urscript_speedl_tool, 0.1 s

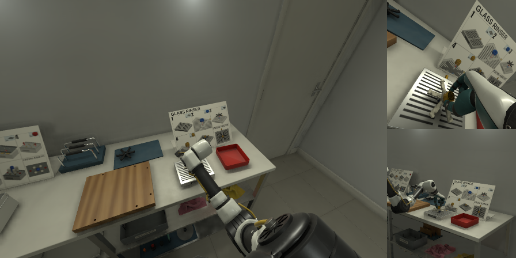R -1 625 543, -1 100 0, -19 0 98, 10, tips 16 30 125, 15 66 125, 7 44 64, -10 41 57, -21 40 52. Base. Head -36 36. Camera 705, 0 59 81, 100 0 0

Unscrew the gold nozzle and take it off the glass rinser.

speedl(in_tool([0.007, 0.005, 0.006, -0.26, -0.67, -1.92]), a=5)
rq_move(255)
set_thumb([0.000, 0.000, 0.000])
set_index([0.000, 0.000, 0.000])
set_middle([0.000, 0.000, 0.000])
set_ring([0.000, 0.000, 0.000])
set_little([0.000, 0.000, 0.000])
set_base([0.000, 0.000, 0.00])
set_head([0.00, 0.00])
